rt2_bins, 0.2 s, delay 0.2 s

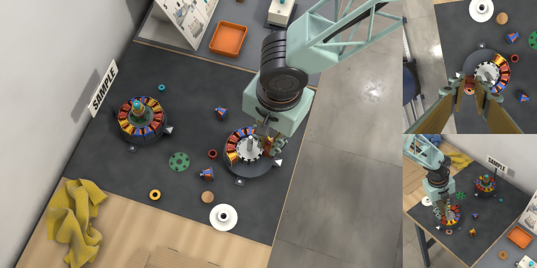R 784 156 119, 0 -2 -100, 96 -27 1, 21. Camera 731 649 1131, 19 -41 -89, -94 -33 -5

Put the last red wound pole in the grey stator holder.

0 128 129 128 128 128 128 237
